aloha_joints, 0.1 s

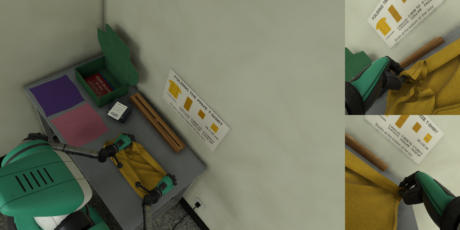R joints 37 40 -71 92 -40 -44 99, 578 -125 34, 62 5 -78, 78 9 62, 0, tips 18 49 120, 24 60 126, 4 55 124, -13 52 121, -28 54 109. L joints 16 40 -48 103 -41 -50 87, 541 183 44, 60 7 -79, -79 -7 -61, 0, tips 16 -47 121, 19 -62 127, 3 -59 126, -13 -52 122, -27 -54 110. Torso joints 313. Base. Camera 7 -356 1534, 48 30 -82, 74 -64 19
[0.279, 0.693, -0.835, 1.790, -0.711, -0.871, 1.523, 0.00, 0.016, -0.047, 0.121, 0.019, -0.062, 0.127, 0.003, -0.059, 0.126, -0.013, -0.052, 0.122, -0.027, -0.054, 0.110, 0.644, 0.693, -1.231, 1.605, -0.696, -0.767, 1.727, 0.00, 0.018, 0.049, 0.120, 0.024, 0.060, 0.126, 0.004, 0.055, 0.124, -0.013, 0.052, 0.121, -0.028, 0.054, 0.109, 0.313, 0.000, 0.000, 0.000]

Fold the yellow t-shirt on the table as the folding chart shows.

[0.314, 0.687, -0.848, 1.756, -0.698, -0.858, 1.530, 0.00, 0.019, -0.069, 0.109, 0.019, -0.040, 0.118, 0.004, -0.048, 0.121, -0.013, -0.052, 0.122, -0.027, -0.054, 0.110, 0.679, 0.673, -1.253, 1.561, -0.688, -0.754, 1.743, 0.00, 0.019, 0.068, 0.109, 0.020, 0.040, 0.118, 0.005, 0.050, 0.121, -0.013, 0.052, 0.121, -0.028, 0.054, 0.109, 0.313, 0.000, 0.000, 0.000]
